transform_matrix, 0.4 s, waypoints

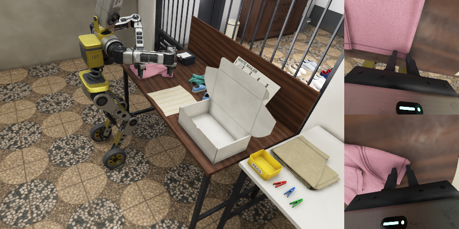R 490 -126 803, 0 0 -100, -1 -100 0, 25. L 264 -59 803, 0 0 -100, -1 -100 0, 25. Base. Camera -449 -1559 1824, 44 63 -64, 85 -52 8
right matrix: 1.000 -0.010 -0.002 0.490 -0.010 -1.000 0.002 -0.126 -0.002 -0.002 -1.000 0.803; gripper: 0.025
left matrix: 1.000 -0.012 -0.002 0.264 -0.012 -1.000 0.002 -0.059 -0.002 -0.002 -1.000 0.803; gripper: 0.025
base: 0.000 0.000 0.000

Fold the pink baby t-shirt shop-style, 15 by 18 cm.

right matrix: 1.000 -0.010 0.000 0.490 -0.010 -1.000 0.003 -0.126 0.000 -0.003 -1.000 0.794
left matrix: 1.000 -0.011 0.000 0.264 -0.011 -1.000 0.000 -0.060 0.000 0.000 -1.000 0.794
